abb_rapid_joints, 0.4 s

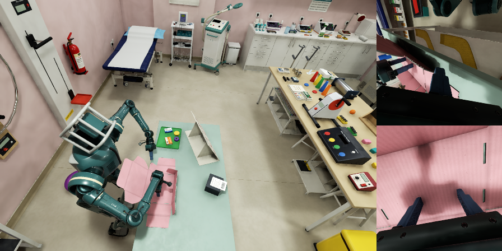R joints 67 24 -86 100 -112 88 76, 413 -55 795, 0 0 -100, -2 -100 0, 76. L joints 63 84 -100 124 -66 29 0, 319 209 815, 16 -71 -69, 23 70 -67, 0. Torso joints 355. Base. Camera 537 -697 2116, 5 71 -70, 100 1 7
T_ROB_R: MoveAbsJ [66.9,24.5,-85.6,99.7,-111.6,88.2,76.1], vmax, fine, tool0;
T_ROB_R: g_MoveTo 76.0;
T_ROB_L: MoveAbsJ [63.4,83.8,-100.1,124.2,-65.6,28.9,0.5], vmax, fine, tool0;
T_ROB_L: g_MoveTo 0.0;
Set_torso [355.4];
Set_base [0.0,0.0,0.0];

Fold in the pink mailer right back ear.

T_ROB_R: MoveAbsJ [65.3,24.5,-86.7,98.1,-113.0,86.0,75.5], vmax, fine, tool0;
T_ROB_R: g_MoveTo 75.8;
T_ROB_L: MoveAbsJ [64.8,76.5,-103.8,126.5,-79.5,22.6,16.3], vmax, fine, tool0;
Set_torso [357.7];
Set_base [-0.2,-0.1,0.0];
